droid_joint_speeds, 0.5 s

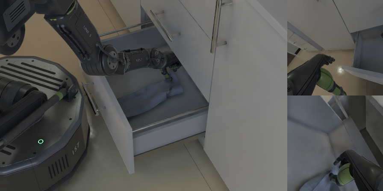R joints 10 17 -4 47 -7 -12 11, 474 -405 131, 13 -28 -95, 99 -1 14, 17, tips 15 24 124, 15 69 125, 7 44 74, -10 41 66, -21 39 60. L joints 15 3 -57 113 -17 -98 53, 358 -34 394, 0 0 -100, -100 0 0, 96, tips 15 12 123, 21 -106 124, 4 -106 125, -13 -107 122, -28 -104 102. Torso joints 14. Camera -762 -859 1420, 62 29 -73, 41 -91 -2

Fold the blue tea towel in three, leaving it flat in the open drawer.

[0.07, 0.06, -0.16, 0.00, 0.15, -0.20, -0.07, 0.82, 0.000, 0.000, 0.000, 0.000, 0.000, 0.000, 0.000, 0.000, 0.000, 0.000, 0.000, 0.000, 0.000, 0.000, 0.000, 0.00, 0.00, 0.00, 0.00, 0.00, 0.00, 0.00, 0.00, 0.000, 0.000, 0.000, 0.000, 0.000, 0.000, 0.000, 0.000, 0.000, 0.000, 0.000, 0.000, 0.000, 0.000, 0.000, 0.000]
